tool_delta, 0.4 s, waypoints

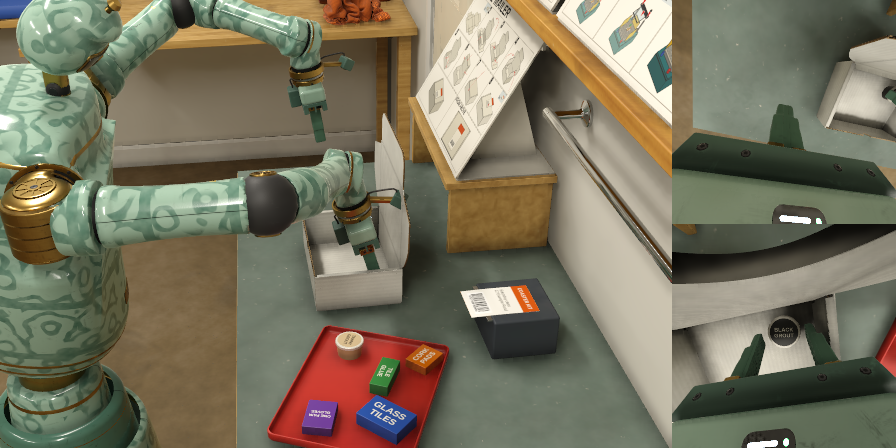R 44 886 1387, 26 96 6, 15 2 -99, 56. L -54 751 1681, 15 99 1, 14 -1 -99, 0. Base. Camera 933, -1 50 87, 100 3 0

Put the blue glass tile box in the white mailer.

R496544438497499510502 L500500500 B500500500
